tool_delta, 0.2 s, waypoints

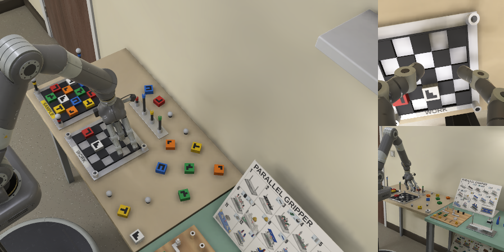R -212 1370 1022, 12 99 0, 42 -5 -91, 49, tips 0 -37 176, 30 124 157, 0 35 178, -30 125 157. Base. Camera 1476, 4 79 61, 100 -5 0

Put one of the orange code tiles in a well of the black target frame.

R544539503498506512499t500500500i500499501m500499500r500500500 B500500500
